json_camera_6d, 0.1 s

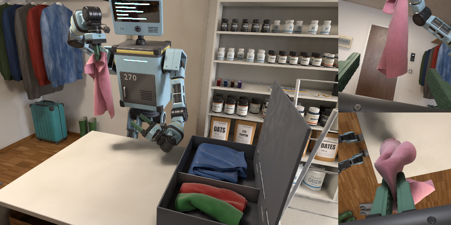R -359 -278 1131, 6 95 31, -30 32 -90, 8. L -169 38 1179, -79 -62 4, 30 -31 90, 100. Base. Camera 1467, 4 -94 -35
{"right": {"position": [-0.359, -0.278, 1.131], "rotation": [0.951, 0.040, -0.307, -0.303, 0.317, -0.899], "gripper": 0.008}, "left": {"position": [-0.169, 0.038, 1.179], "rotation": [0.542, -0.722, -0.431, 0.297, -0.315, 0.901], "gripper": 0.100}, "base": [0.000, 0.000, 0.000]}

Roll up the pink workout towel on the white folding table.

{"right": {"position": [-0.359, -0.278, 1.131], "rotation": [0.951, 0.040, -0.306, -0.302, 0.319, -0.898], "gripper": 0.004}, "left": {"position": [-0.169, 0.038, 1.178], "rotation": [0.542, -0.722, -0.431, 0.297, -0.315, 0.901], "gripper": 0.100}, "base": [0.000, 0.000, 0.000]}
